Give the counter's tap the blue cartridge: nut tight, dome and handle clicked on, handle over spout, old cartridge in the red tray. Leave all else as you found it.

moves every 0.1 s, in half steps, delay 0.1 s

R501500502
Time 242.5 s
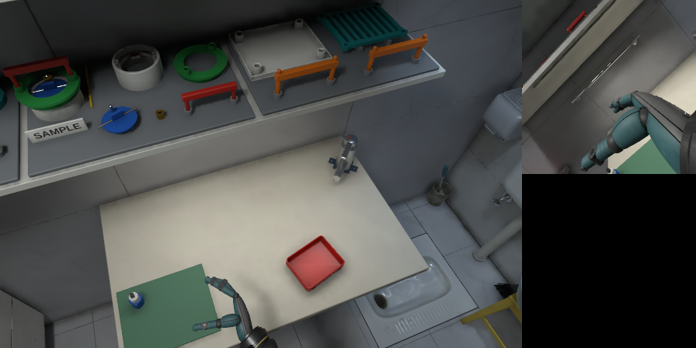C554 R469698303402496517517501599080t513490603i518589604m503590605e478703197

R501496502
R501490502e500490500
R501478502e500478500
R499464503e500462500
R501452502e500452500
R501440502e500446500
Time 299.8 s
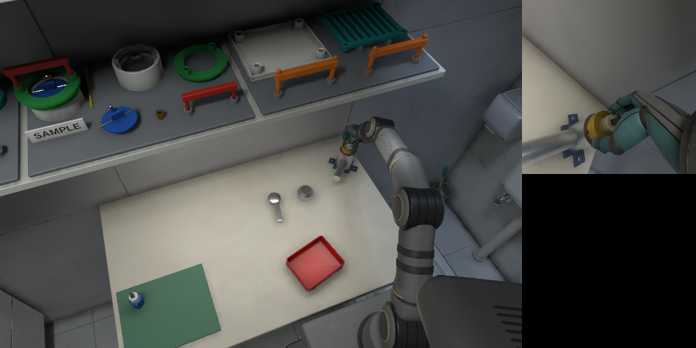C554 R574736442502600499470502595039t512514604i517566605m503564605e583668343

R499498498500384504500
R499498498500418504500
R501500497
hold
hold
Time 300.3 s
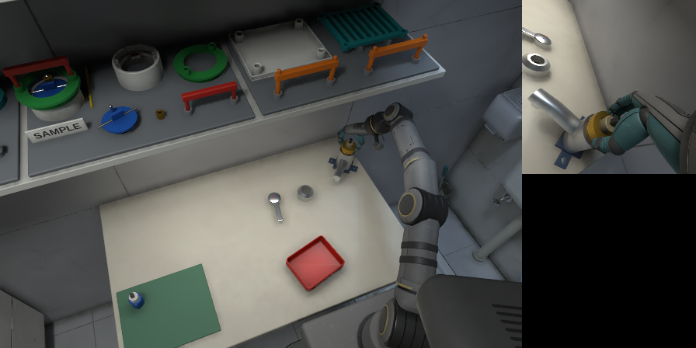C554 R573736443501600501416500554039t512513604i517565605m503564605e592686353

hold
hold
R500500496500498500500t503527493i500483496m500491498
R500498496t501508499i500495499m500497499
R501498497500496500500t500499500i500501500m500501500
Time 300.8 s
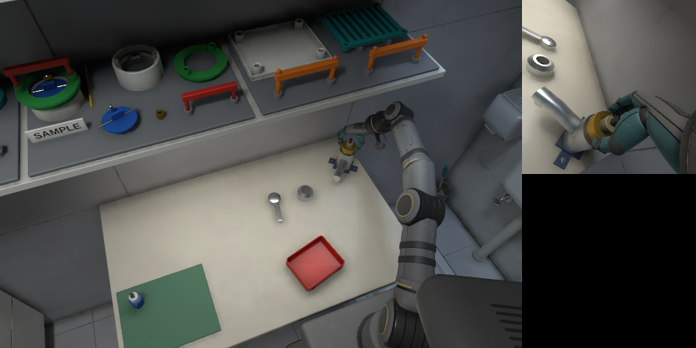C554 R573736442500600501414500551039t512513604i517566605m503564605e592687353

R501498497498502501500t500498500i500501500
R499498498498528501500t500498500i500501500m501501500
R499498498498560501500t500498500i500502500m500502500
R501500497500590500500t501493500i500505500m500506500
R501500497499614498500t501493500i500506500m500507500
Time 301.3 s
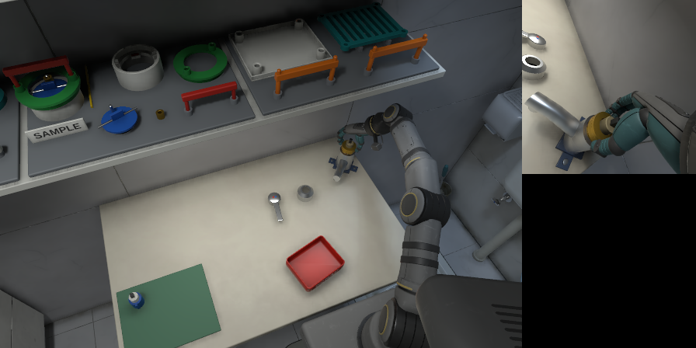C554 R573735442500600500423500564046t511509604i517569605m503567605e593683351

R503502496499628498500t501496500i500503500m500504500
R501500497500636500500t501500500i501500500
R504498498502640499500t501502500
R503496501504642498500
R502492504504644498500t500502500
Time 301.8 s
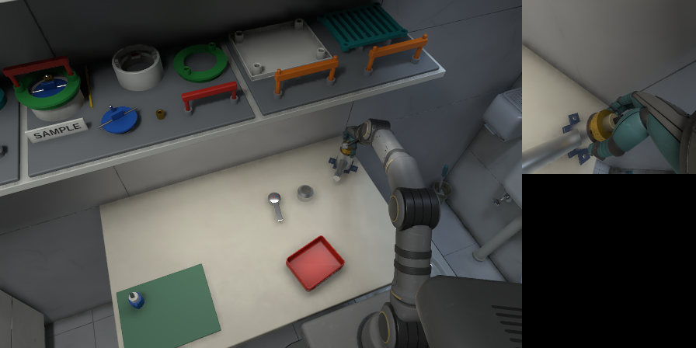C554 R573737441500600497499503600054t513505604i518572605m503572605e579666342

R500490504505644496500
R498488505505638496500t500505500i500496500m500495500
R497492504504626494500t500505500i500495500
R496494502502612495500t500505500i500495500m500495500
R497498499500590496500t500500501i500495500m500495500
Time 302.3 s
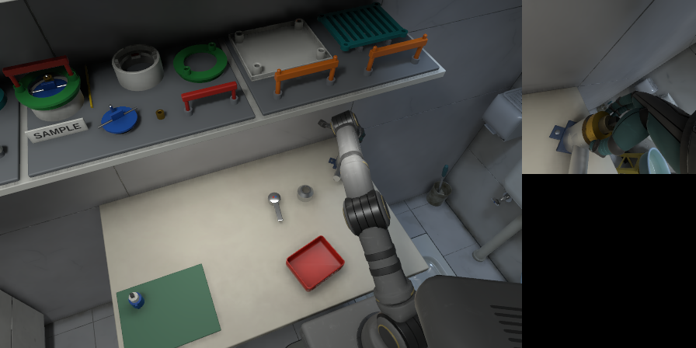C554 R574735442499600499578501562046t513509604i518568605m503568606e557676345

R496502497499558498500t501500500i500495500m500494500
R498504496t501500500i500495500m500494500
Rt500502500i500498500m500499500
R498502496500500500500t501514498i499491498m500495498
R497500499500496500500t502525495i499484496m501492497
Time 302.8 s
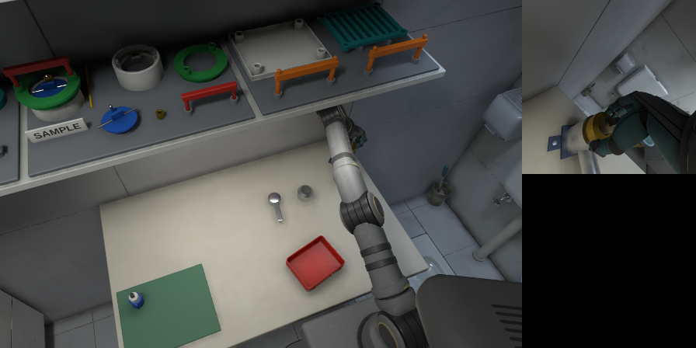C554 R574735442500600500594500534043t513509605i518565606m503564606e559691353

R497500499500484500500t502529493i499480495m501489497
R500500500500456500500
R500500500500426500500t501523495i499481496m500489497
R499500498500398500500t501521496i499483497m500490498
R499500498500380500500
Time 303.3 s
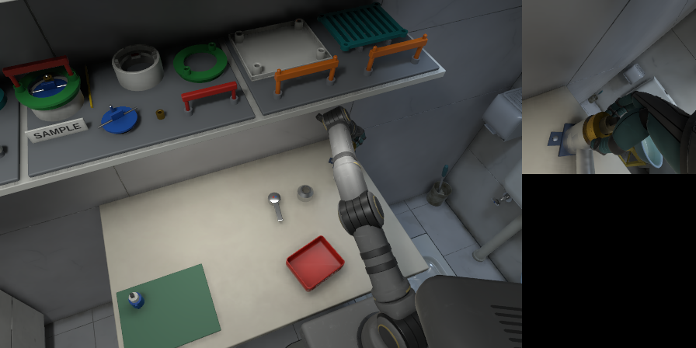C554 R574735442500600500583500555039t513511605i518564605m503563605e556683349

R498502496500368500500t502526494i499482496
R498502496500364500500t502528493i499480495m501489497
R497502495500362500500t501530492i500478494
R496502497500360500500m501488496
R496500497500360500500
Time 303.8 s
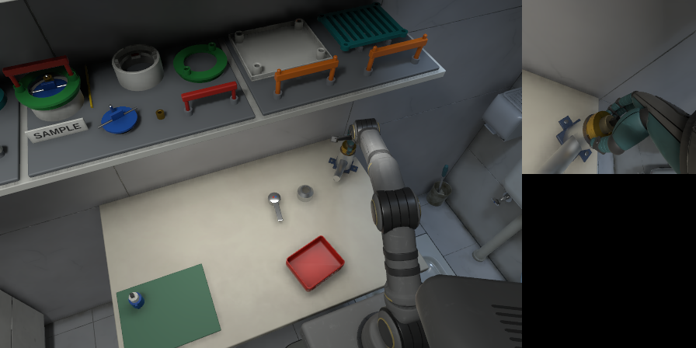C554 R574736442500600499512501599039t514513604i518565605m503564606e569667341

R498498496501360502500t501528493
R501498497502364504500
R502498499501370506500
R504498498501390506500t505529492m501486496
R505498497500426504500
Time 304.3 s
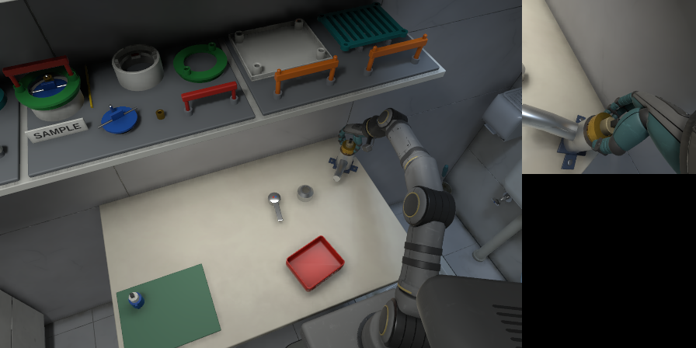C554 R573735442502600500429501571039t510512604i520563605m503563605e591675347

R505500496501460502500
hold
hold
hold
hold
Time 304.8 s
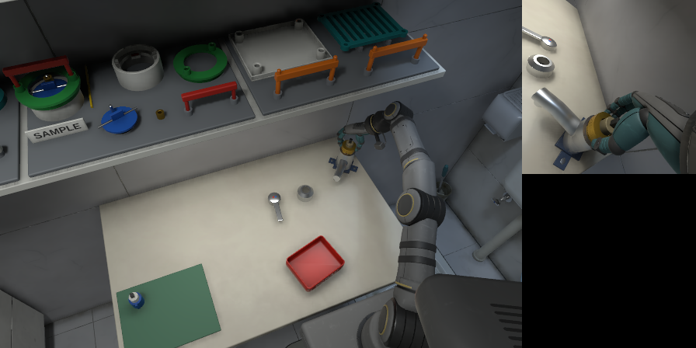C554 R573735442501600501414500551039t512512604i520563605m503563605e592687353

Rt503518497i498487497m500492498
R504498498498498501500t501503500i500498500m500499500
Rt500499500i500501500m500501500
R504498498500502500500t500498500i500501500m501501500
R502498499500530500500t500498500i500501500m501501500
R502498499500562500500t500498500i500501500m500502500
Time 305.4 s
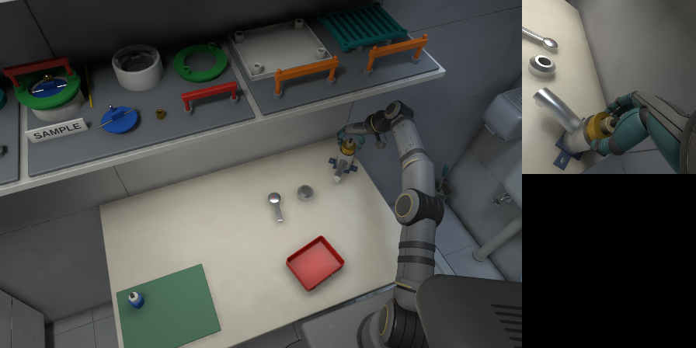C554 R573735442500600500414500550043t512510605i520566606m503566606e592688354

R501500497500592500500t500494500i500506500m500507500
R501502497500614500500t501496500i499506500
R501502497500628500500t501498500m500504500
R504500498500636500500t501501500i498501500
R504498498502640499500
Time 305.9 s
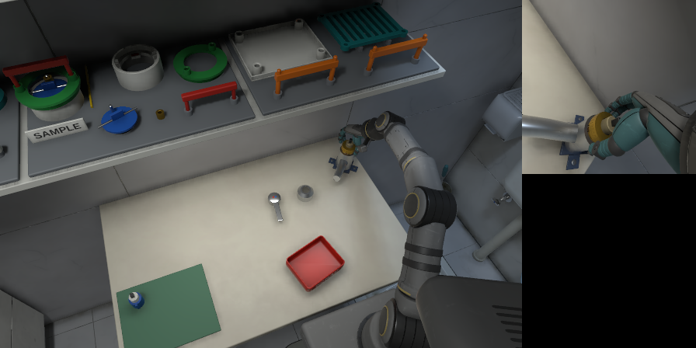C554 R573736442501600499454502589054t512505605i519572606m503572606e588671345

R503494501502642499500
R501492502504644498500
R500490504505644496500
R498490505505638496500t500504500i500497500m500495500
R497490504504626494500t500505500
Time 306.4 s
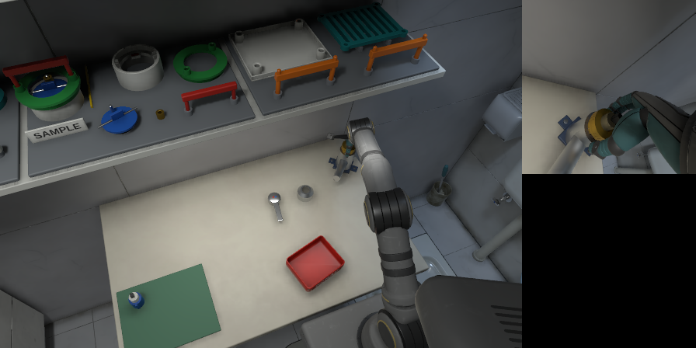C554 R574736442498600498545503589053t513506605i518572606m503572606e563669342

R496494502502612495500i500496500m500495500
R496498500500590496500t500499500i500496500m500494500
R496502497499558498500t500499500i500496500m500494500
Ri500495500m500494500
Ri500495500m500499499
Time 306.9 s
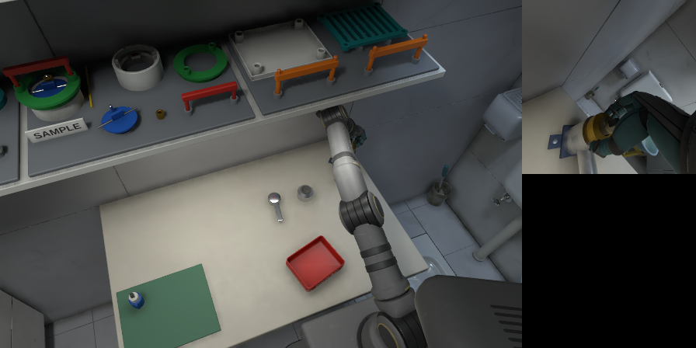C554 R574735443500600500592500538044t512508605i517567606m503565606e558689352

R498502496500500500500t501504500i500497500m500497499
R497500499500496500500t501516498i500490498m501493498
R497500499500484500500t502527495i499483496m501489497
R498498501500456500500t502529493i499480495m501488496
R498498501500426500500t502530492i499479494m500486496
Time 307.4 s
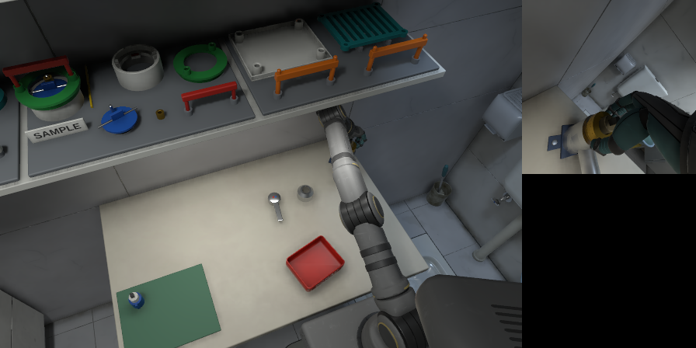C554 R574735442500600500593500535040t513512604i518565606m503563606e558690352

R497498499500398500500
R499500498500378500500t503530492
R498500496498368501500
R496502497500362500500
R496502497500360500500
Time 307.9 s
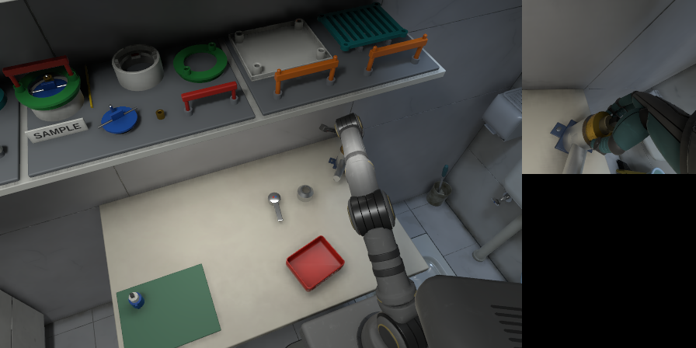C554 R574735442500600499554501584038t513512605i518564605m502562605e560671343

R496500497503360501500
R496500497501360502500
R496498497501360502500
R498498496502364504500
R499498498500370504500
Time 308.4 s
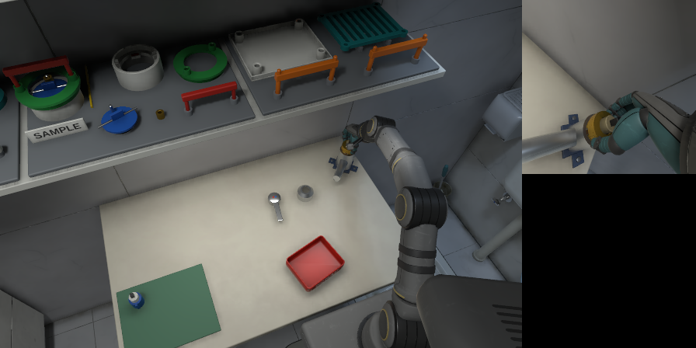C554 R573736442502600499466502594038t513513604i517565605m502563605e585669344

R501498497500390504500
R503498496500426504500
hold
hold
hold
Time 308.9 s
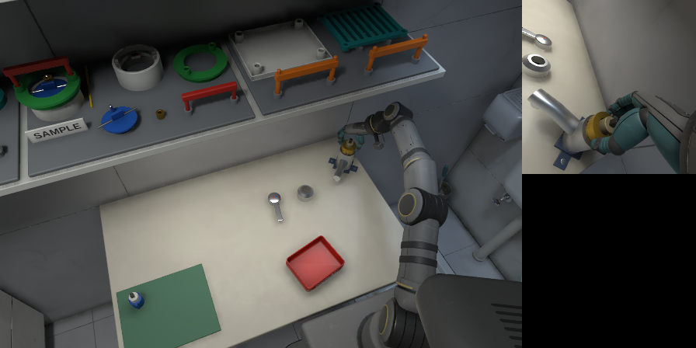C554 R573735443500600500416500554039t512512604i517564605m502562605e593686353

hold
Rt501530492
Rt500519497i500487498m501492498
R502498495500498500500t500503500i500498500m500499500
Rt501499500i500501500m500501500
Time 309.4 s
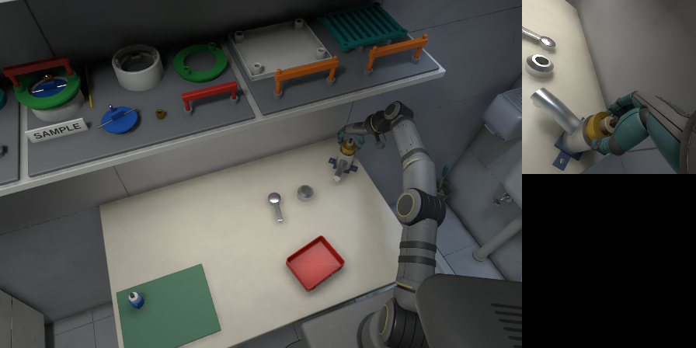C554 R573735443500600501414500552039t512512604i518564605m502562606e593687353

R503498496498496501500t501499500i500501500m500501500
R501498497498508501500t501498500i500501500m500501500
R500500500497538499500t501497500i500501500m500501500
R501500497499568498500t501494500i500507500m501508499
R501500497499598498500t500496500
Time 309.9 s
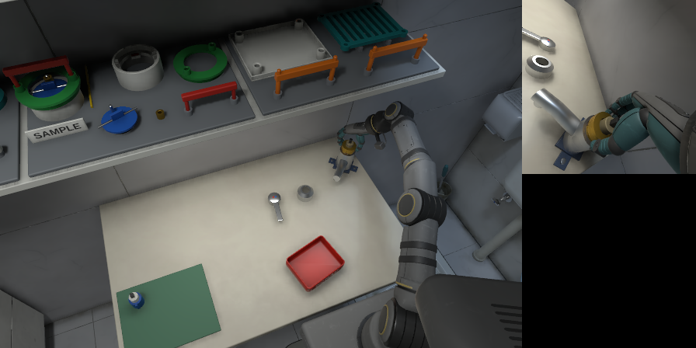C554 R573735442500600500416500555045t512509604i518567605m502566606e593686352

R503502496500620500500t500499500i500504500m501505499
R503502496500632500500i500499500
R504500498502638499500i500499500
R503496501502642499500t500501500
R502494504504642498500
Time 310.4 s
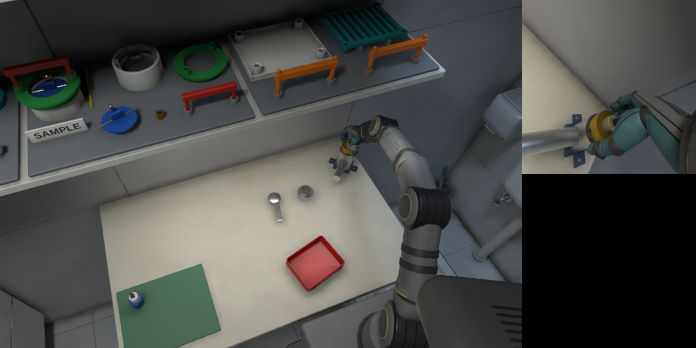C554 R573736442501600498476502597053t513506604i518572605m503572605e583667343

R502490504504644498500
R500490504505644496500
R497490504505634496500t500505500i500496500m501495500
R496492502504620494500
R496496500502606495500t500505500i500496500m500495500
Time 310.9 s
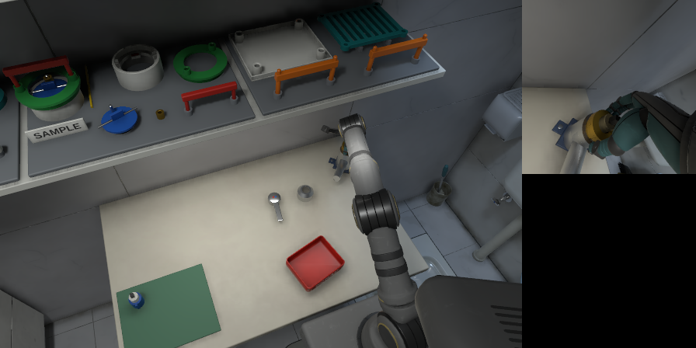C554 R574736442498600499565502576051t513507605i518571605m503571605e559674344

R497500499501582497500t500499500i500495500m500495500
Ri500495500m500495500
R498504496i500495500m500495500
Rt501505500m500499500
R498500496498498501500t501517498i500490498m500496499
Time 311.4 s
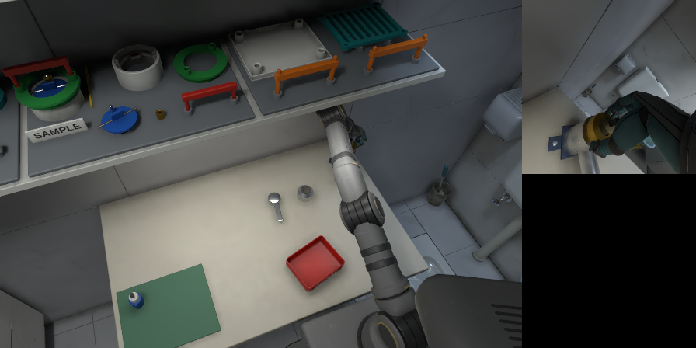C554 R574735442500600500594500534044t512508605i518565606m504565605e559690352

Rt502528494i499483496m500492497
R500500500498478501500t502529493i499480495m500490497
R500500500500450500500t502530492i499478494m500488497
R500500500500420500500
R499500498500394500500
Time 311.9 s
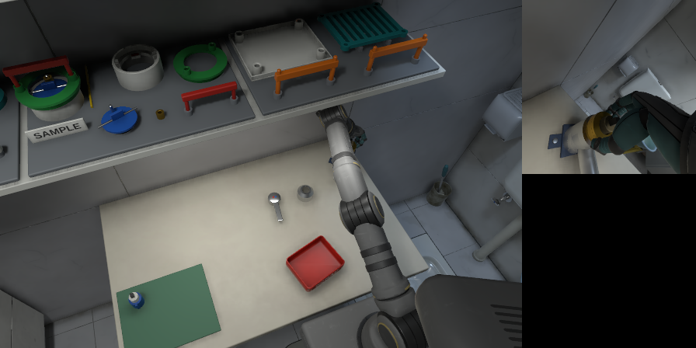C554 R574735442500600500591501542039t512512604i518564605m503563605e557686351

R499500498500378500500t503530492
R498502496500368500500
R498502496500364500500
R496502497502360499500
R496502497503360501500
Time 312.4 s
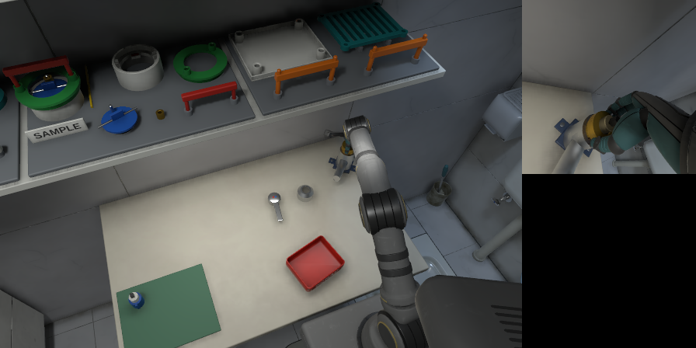C554 R574735442500600498535502594039t514513604i518565605m503563605e565668342

R496500497503360501500
R499498498502360504500
R499498498502366504500
R500498500500374504500
R502498499500398504500
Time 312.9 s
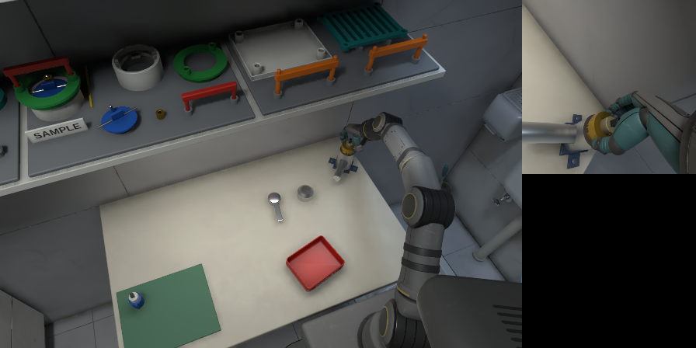C554 R573735442502600499446502584039t511513604i518565605m502564605e590672345

R503500496500432504500
hold
Rt502528493i499481496m502491498
R503500496t502529492i499480495m502490497
Rt502530492i499479495m501489497
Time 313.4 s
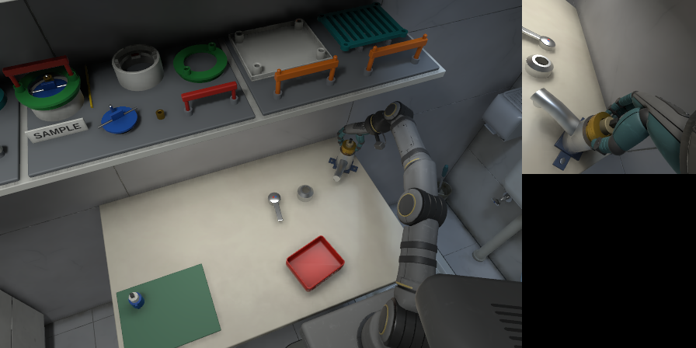C554 R573735442500600501414500552039t512512604i518564605m503563605e593687353

Rt503530492
hold
Rt502517497i500488498m501494498
Rt500502500i500499500m500499500
R504500498498498501500t500499500i500501500m500501500
Rt500499500i500501500m500501500
R502500499499510498500t500498500i500501500m501502500
R500498500499542498500t500498500i500502500m501502500
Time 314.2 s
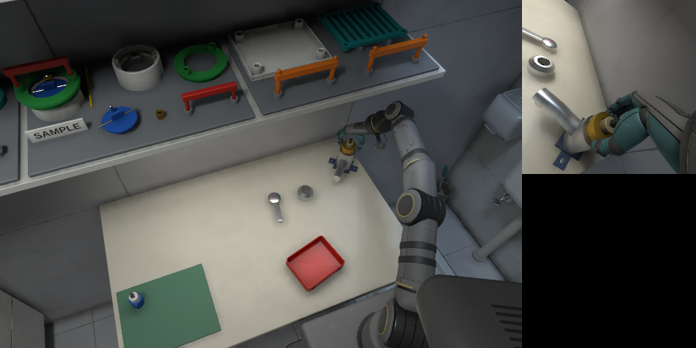C554 R573735442500600500414500550043t511510604i518567606m503566606e593688353

R501498497500572500500t501494500i500507500m501507500
R501498497500602500500t501496500
R503502496500620500500t501498500i500503500m500504500
R501502497500632500500
R502502499500638500500t501501500
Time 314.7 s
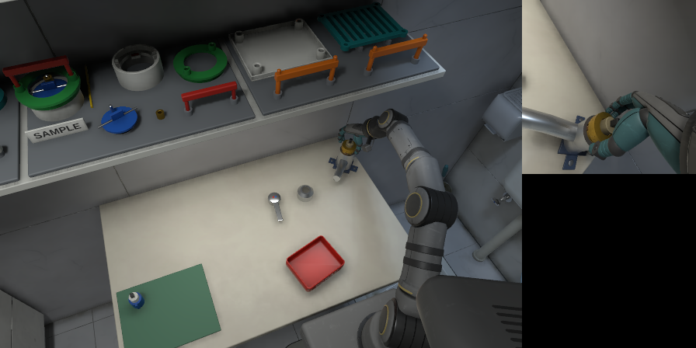C554 R573735442501600499445501583054t512505604i518573606m504572606e590673346

R503498501502642499500
R503494501502642499500
R502490504504644498500
R500488504505644496500t500501500m500499500
R497490504504634494500t500505500i500497500m500495500
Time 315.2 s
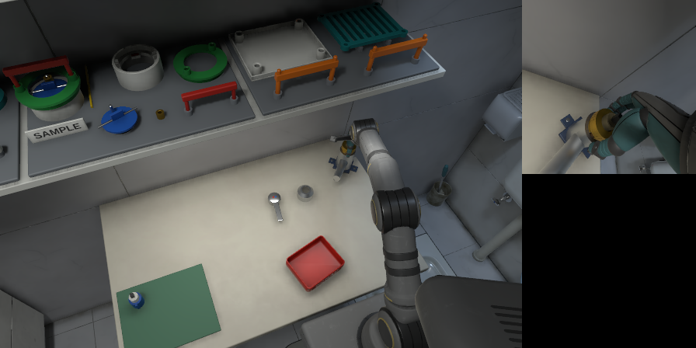C554 R574736442498600497534503594053t513506604i518572606m504572606e566668342

R496494502504618494500
R496496500502604495500t500505500i500496500m500495500
R496500497501578497500t500499500i500496500m500494500
Ri500496500m500494500
Rt501499500i500495500m500494500
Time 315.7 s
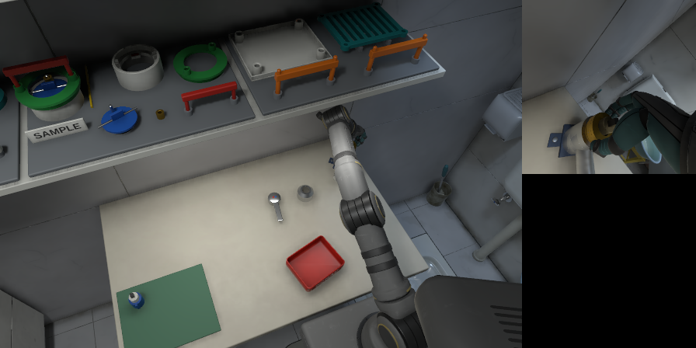C554 R574735442500600500591500542045t512509604i518568606m504566606e557686350

Ri500495500m500500499
R497502499500498500500t501507500m500497499
Rt501518498i500489498m500493498
R498500501498476501500t502528494i499482496m500489497
R498500501498446501500t502529493i499480495m500488497
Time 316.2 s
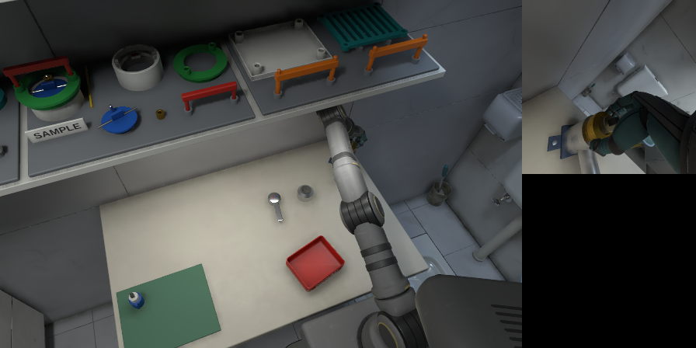C554 R574735442500600500594500534041t513511605i518565606m503564606e558689352

R500500500498416501500t502530492i499478494m501486496
R499500498500392500500t501523495i500484496m501489497
R498500496500376500500t501522496i500485497m501490498
R498502496500366500500t501523495i499484497
R496502497500362500500t501526494i499482496m501489497
